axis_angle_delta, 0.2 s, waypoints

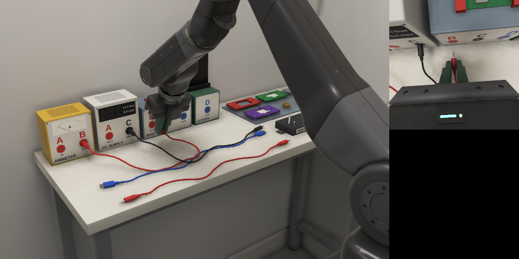R 757 -13 51, 42 0 -91, 1 -100 0, 11. Camera -175 514 535, 75 -51 -42, -57 -82 0

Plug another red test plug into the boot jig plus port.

position: 0.4 -0.1 0.1; gripper: 0.0
